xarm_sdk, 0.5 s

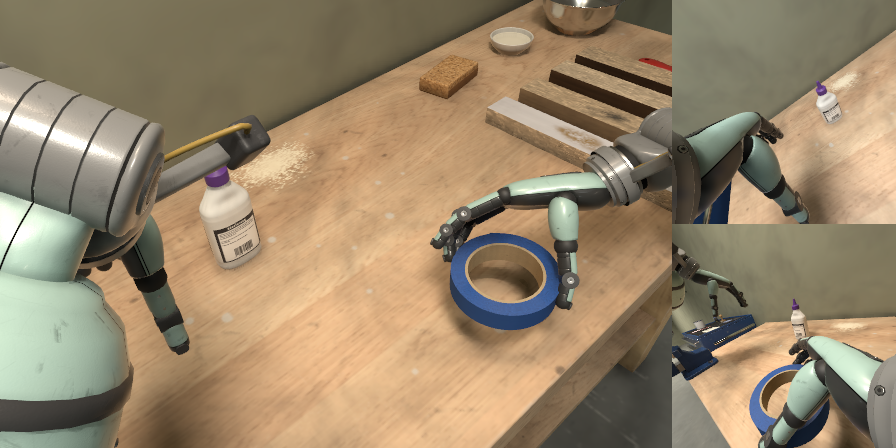R 411 -110 89, -21 75 -63, 93 34 10, 96, tips 14 -17 120, 21 120 115, 3 106 123, -14 101 120. L 536 200 208, 0 0 -100, -100 0 0, 96, tips 15 12 123, 21 -106 124, 4 -106 125, -13 -107 122. Camera 218 233 522, 59 -42 -69, -63 -77 -7
right.set_servo_cartesian([410.8, -110.1, 89.4, 170.9, -50.3, 117.1])
right.set_gripper_position(850)
right.move_thumb(14.0, -16.8, 120.5)
right.move_index(21.2, 120.4, 114.9)
right.move_middle(2.6, 105.7, 122.5)
right.move_ring(-13.9, 100.7, 120.0)
left.set_servo_cartesian([536.1, 199.5, 207.8, 180.0, 0.2, -89.9])
left.set_gripper_position(850)
left.move_thumb(15.0, 12.0, 123.1)
left.move_index(21.1, -105.6, 124.2)
left.move_middle(3.9, -106.2, 125.3)
left.move_ring(-12.6, -106.9, 121.5)

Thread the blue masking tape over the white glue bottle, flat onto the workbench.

right.set_servo_cartesian([458.4, -85.4, 151.3, 170.8, -50.3, 117.3])
right.move_thumb(11.8, -7.6, 123.0)
right.move_index(21.2, 119.7, 114.7)
right.move_middle(2.7, 101.9, 123.0)
right.move_ring(-12.3, 89.5, 120.9)
left.set_servo_cartesian([536.4, 199.7, 207.5, 180.0, 0.1, -89.9])
